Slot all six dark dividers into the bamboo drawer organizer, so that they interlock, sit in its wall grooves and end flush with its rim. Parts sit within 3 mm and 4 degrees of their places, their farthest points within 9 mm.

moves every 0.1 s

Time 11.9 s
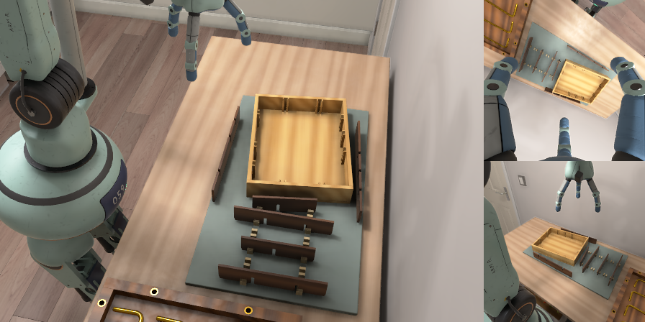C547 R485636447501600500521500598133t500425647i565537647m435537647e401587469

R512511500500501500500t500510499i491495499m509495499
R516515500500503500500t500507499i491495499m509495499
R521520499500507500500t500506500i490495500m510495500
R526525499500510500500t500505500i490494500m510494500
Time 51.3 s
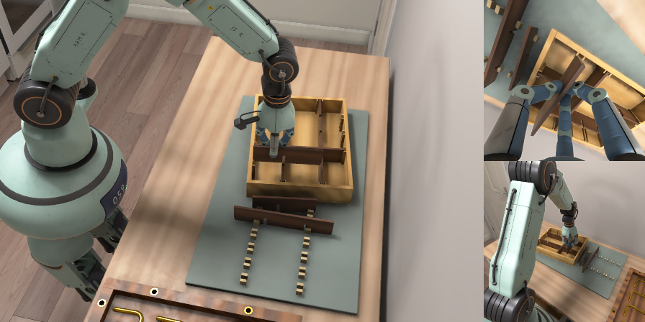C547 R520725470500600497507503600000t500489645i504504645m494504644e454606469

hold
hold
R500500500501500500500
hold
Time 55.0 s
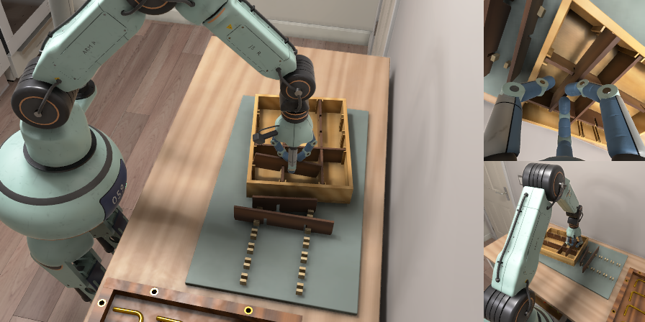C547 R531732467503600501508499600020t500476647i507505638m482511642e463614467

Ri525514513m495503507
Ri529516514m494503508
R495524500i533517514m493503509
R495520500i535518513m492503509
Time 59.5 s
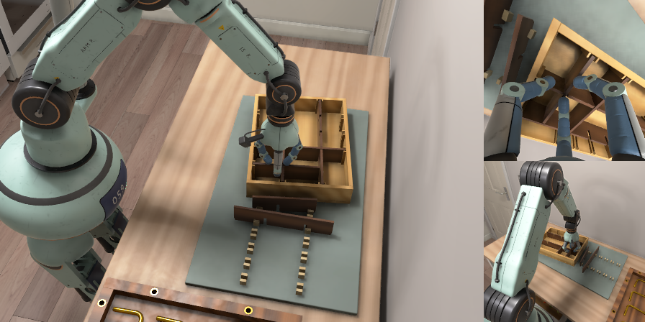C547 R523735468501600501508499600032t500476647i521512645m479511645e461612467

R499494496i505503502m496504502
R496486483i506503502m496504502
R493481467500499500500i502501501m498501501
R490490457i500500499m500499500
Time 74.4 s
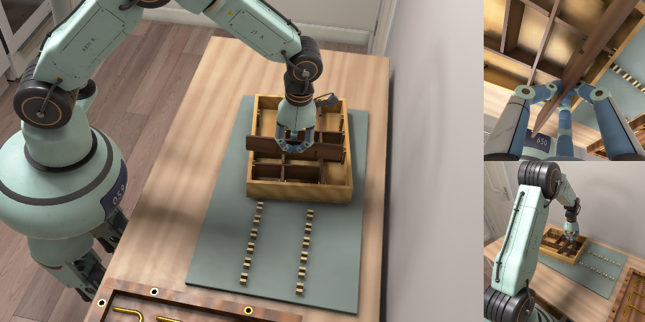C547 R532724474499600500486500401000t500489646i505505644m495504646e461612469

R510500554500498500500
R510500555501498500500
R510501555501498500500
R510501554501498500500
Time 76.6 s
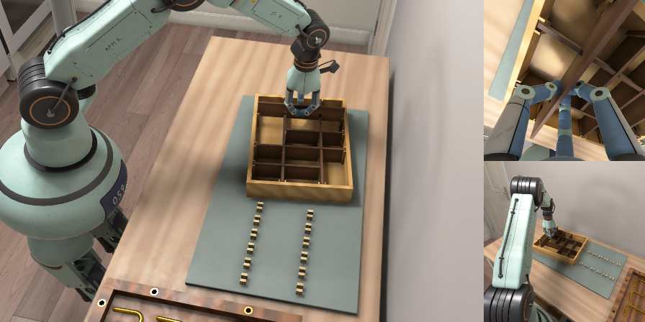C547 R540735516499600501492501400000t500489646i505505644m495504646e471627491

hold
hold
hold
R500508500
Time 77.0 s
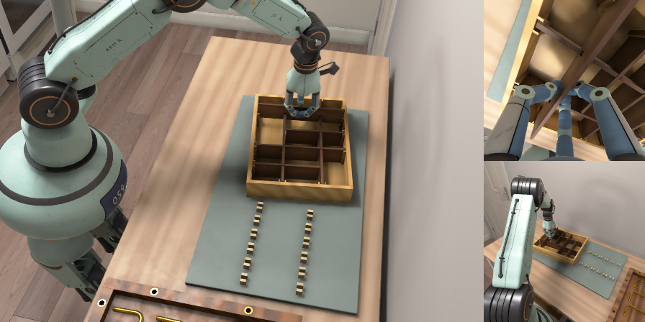C547 R540736516499600501492501400000t500489646i505505644m495504646e471627491

R500514500
R500518500t501530479m529475467
R500519500t501530479
R500517500t501530478
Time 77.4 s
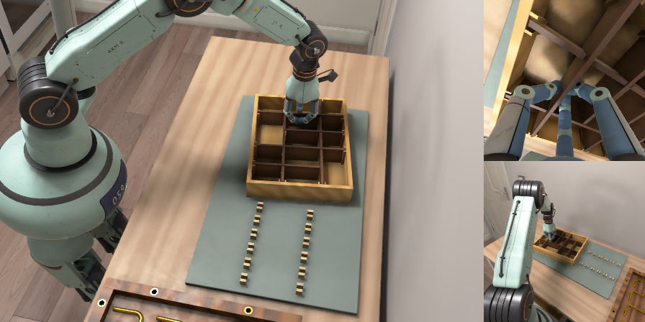C547 R540743516499600501492501400000t500489646i505505644m495504646e473630491

R500513500t501530478
R500509500t501530478
Rt500529479m533480465
hold
R500509500
Rt500523486i475484479m527483476
R500506500t500508496i491494494m510493493
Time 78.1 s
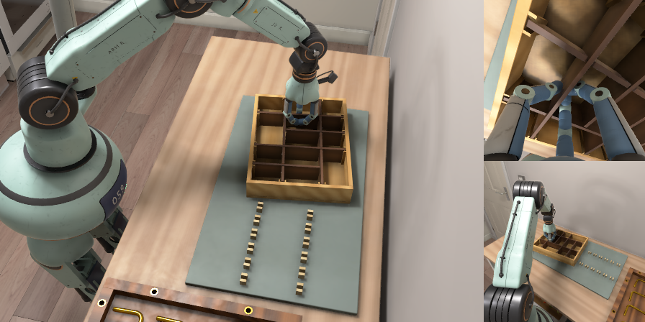C547 R540743516500600501492501400000t500490645i505505644m495505646e474631492

R500504499t500499500i501500500m499500500
R500502499t500497500i502501500m498501500
R500500499t500495500i504502500m496502500
R500494499t500487500i512506501m487506500
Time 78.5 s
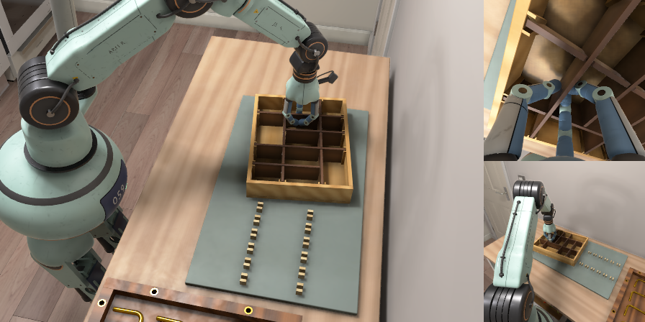C547 R540743516499600501492501400007t500486646i507507644m492506646e473631491

R500487500t500485501i512505502
R500475500t500493501i510504502m487505501
R499466500t500500501m490504501
R495459499i503501501m496502501
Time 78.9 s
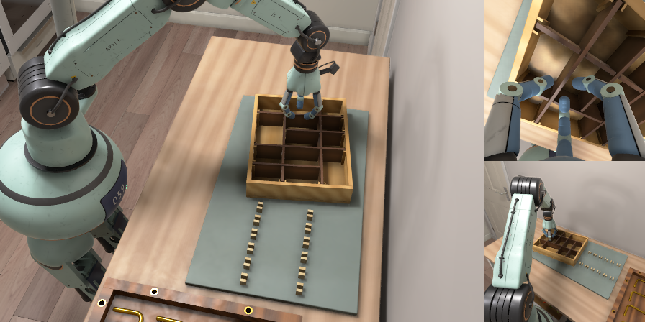C547 R540733516500600501492501400032t500474647i519512646m479512646e470626490

R488457496m500500501
R477463493m502499500
R467471490
R464480488
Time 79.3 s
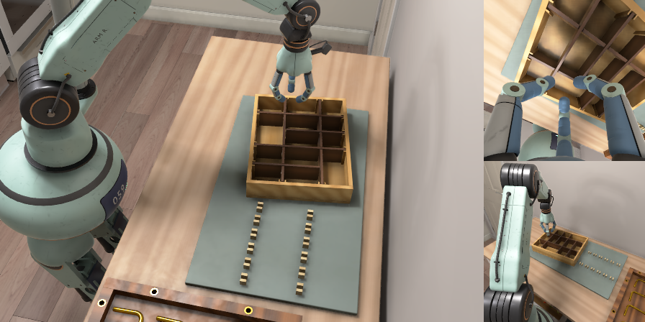C547 R531717513500600501492501400032t500476647i520512647m479512647e459613487

R466487489
R474493492
R483496495
R492498498
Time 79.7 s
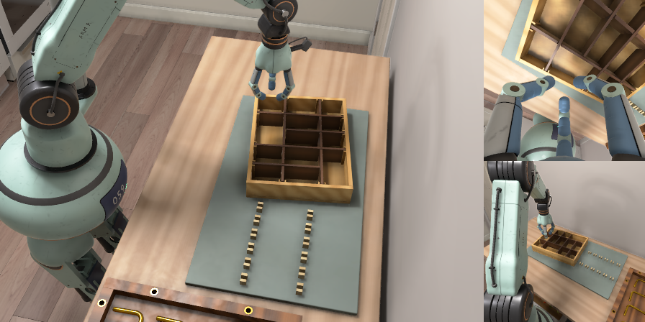C547 R519713509500600501492501400032t500476647i520512647m479512647e450605483

R498500499
hold
hold
hold
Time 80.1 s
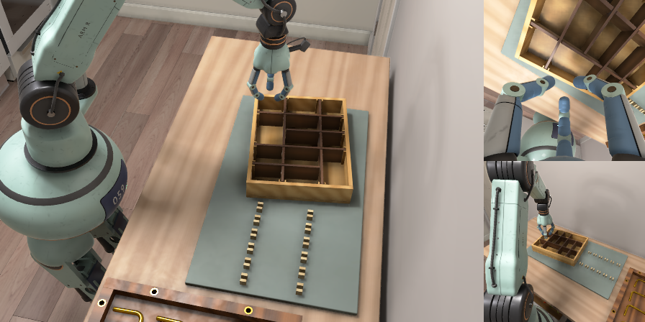C547 R519713509499600501492501400032t500476647i520512647m479512647e450605483

hold
hold
hold
hold
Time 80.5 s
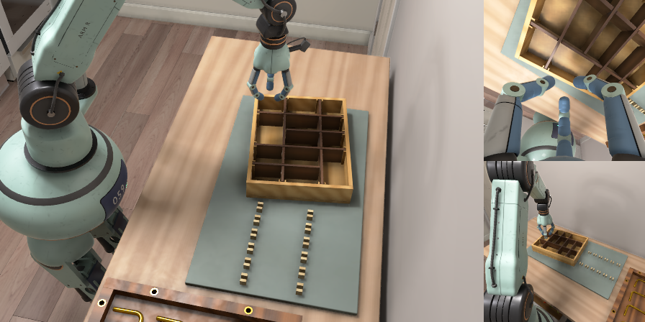C547 R519713509499600501492501400032t500476647i520512647m479512647e450605483

hold
hold
hold
hold
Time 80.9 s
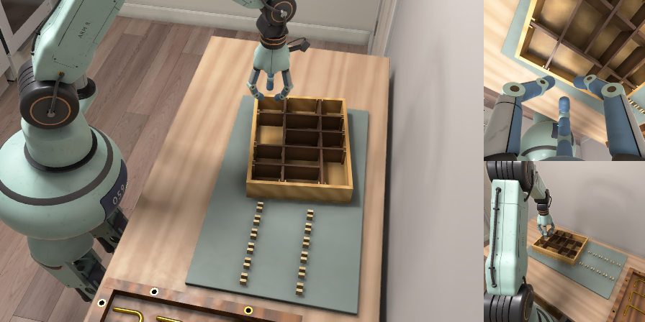C547 R519713509499600501492501400032t500476647i520512647m479512647e450605483

done
